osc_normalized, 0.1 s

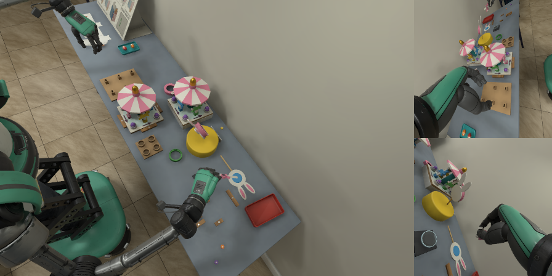R 597 -346 190, 68 11 -72, 49 66 57, 0, tips 16 39 124, 16 55 125, 6 45 62, -10 42 56, -22 42 51. L 429 373 253, 0 1 -100, -59 80 1, 44, tips 15 -17 124, 23 -76 125, 7 -77 125, -10 -40 66, -22 -39 59. Base. Camera 348 -522 950, 36 36 -86, 84 -53 13

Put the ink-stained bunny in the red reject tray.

[0.002, -0.004, -0.002, 0.000, 0.000, 0.000, 1.00, 0.000, 0.000, 0.000, 0.000, 0.000, 0.000, 0.000, 0.000, 0.000, 0.000, 0.000, 0.000, 0.000, 0.000, 0.000, 0.000, 0.000, 0.000, 0.000, 0.000, 0.000, 0.08, 0.000, 0.000, 0.000, 0.000, 0.000, 0.000, 0.000, 0.000, 0.000, 0.000, 0.000, 0.000, 0.000, 0.000, 0.000, 0.080, -0.140, 0.000]
